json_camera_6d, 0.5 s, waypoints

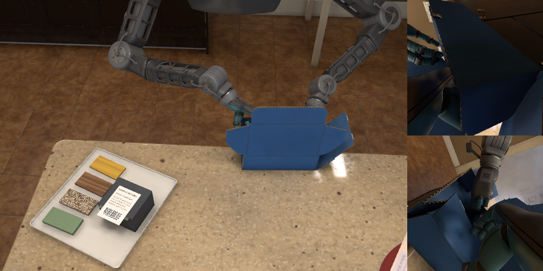R 151 7 1426, 8 98 19, 99 -7 -7, 51, tips 15 14 124, 26 81 126, 7 80 125, -10 40 66. L 340 51 1438, 24 94 -24, 97 -24 4, 0, tips 13 -40 123, 22 -54 125, 6 -50 125, -10 -43 56. Base. Camera 1150, -2 -68 -74
{"right": {"position": [0.151, 0.007, 1.426], "rotation": [0.059, -0.191, 0.980, 0.995, -0.071, -0.074], "gripper": 0.051, "thumb": [0.015, 0.014, 0.124], "index": [0.026, 0.081, 0.126], "middle": [0.007, 0.080, 0.125], "ring": [-0.010, 0.040, 0.066]}, "left": {"position": [0.340, 0.051, 1.438], "rotation": [0.016, 0.242, 0.970, 0.971, -0.237, 0.043], "gripper": 0.000, "thumb": [0.013, -0.040, 0.123], "index": [0.022, -0.054, 0.125], "middle": [0.006, -0.050, 0.125], "ring": [-0.010, -0.043, 0.056]}, "base": [0.000, 0.000, 0.000]}

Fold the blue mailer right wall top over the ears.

{"right": {"position": [0.144, 0.007, 1.434], "rotation": [0.040, -0.350, 0.936, 0.981, -0.165, -0.104], "gripper": 0.055, "thumb": [0.015, 0.013, 0.124], "index": [0.027, 0.086, 0.126], "middle": [0.007, 0.080, 0.125], "ring": [-0.010, 0.041, 0.066]}, "left": {"position": [0.340, 0.051, 1.440], "rotation": [0.017, 0.187, 0.982, 0.970, -0.242, 0.029], "gripper": 0.000, "thumb": [0.015, -0.076, 0.103], "index": [0.020, -0.035, 0.116], "middle": [0.004, -0.030, 0.111], "ring": [-0.010, -0.043, 0.056]}, "base": [0.000, 0.000, 0.000]}
